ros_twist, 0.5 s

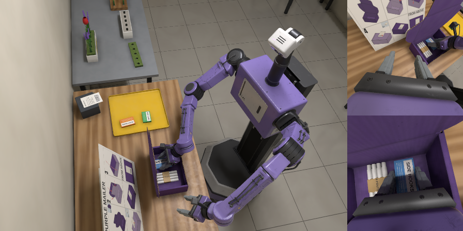R 621 -2 808, 55 -15 -82, -26 -97 0, 53. L 658 306 1019, 43 -60 -67, -81 -59 0, 54. Base. Camera 920 613 2274, -28 -49 -83, -90 43 5

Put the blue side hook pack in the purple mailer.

right_twist: {linear: {x: 0.000, y: 0.001, z: -0.002}, angular: {x: -0.01, y: 0.00, z: 0.00}}
right_gripper: {position: 0.069}
left_twist: {linear: {x: 0.000, y: 0.000, z: 0.000}, angular: {x: 0.00, y: 0.00, z: 0.00}}
left_gripper: {position: 0.054}
cmd_vel: {linear: {x: 0.000, y: 0.000}, angular: {z: 0.000}}
